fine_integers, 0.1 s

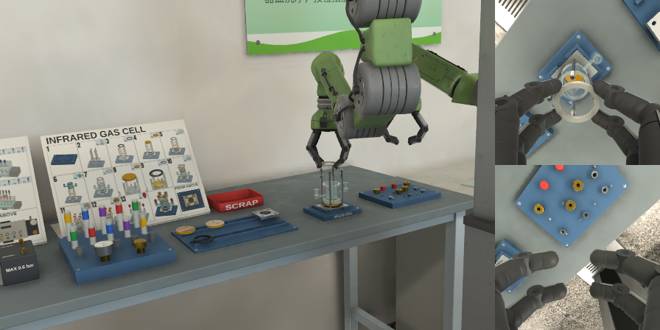R 421 -175 180, 0 0 -100, -70 -71 0, 28, tips 18 -24 130, 18 20 131, -18 20 131, -18 -19 130. L 485 37 148, 0 1 -100, 72 69 1, 30, tips 19 22 146, 18 -24 146, -18 -25 146, -18 23 146. Base. Camera -702 881 467, 87 -44 -21, -46 -89 -5
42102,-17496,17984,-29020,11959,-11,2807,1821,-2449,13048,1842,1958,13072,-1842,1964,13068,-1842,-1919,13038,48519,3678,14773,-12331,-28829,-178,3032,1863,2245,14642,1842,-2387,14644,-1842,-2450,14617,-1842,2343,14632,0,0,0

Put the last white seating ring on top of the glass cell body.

42083,-17479,17996,-29019,11960,-11,2287,1821,-2149,12948,1842,1758,12972,-1842,1764,12968,-1842,-1719,12938,48539,2805,14706,-12091,-28966,-3,1541,1819,1097,14287,1842,-682,14094,-1842,-800,14117,-1842,713,14129,-17,-2,0
